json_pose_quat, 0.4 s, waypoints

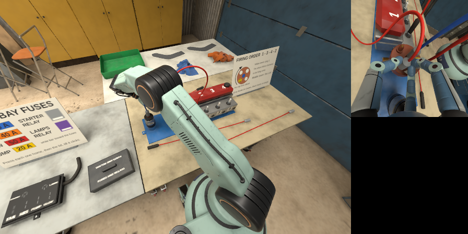R 471 98 178, -36 -75 -56, -91 41 3, 12, tips 0 -25 149, 11 4 145, 0 5 141. Base. Head -20 55. Camera 37 186 697, 54 -20 -82, -34 -94 0
{"arm": {"position": [0.471, 0.098, 0.178], "rotation": [0.403, 0.484, -0.738, 0.242], "gripper": 0.012, "thumb": [0.000, -0.025, 0.149], "index": [0.011, 0.004, 0.145], "middle": [0.000, 0.005, 0.141]}, "base": [0.000, 0.000, 0.000], "head": [-0.348, 0.959]}

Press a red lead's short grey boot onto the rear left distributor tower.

{"arm": {"position": [0.469, 0.096, 0.171], "rotation": [0.404, 0.489, -0.737, 0.235], "gripper": 0.000, "thumb": [0.000, -0.002, 0.139], "index": [-0.006, -0.005, 0.135], "middle": [0.009, -0.010, 0.130]}}
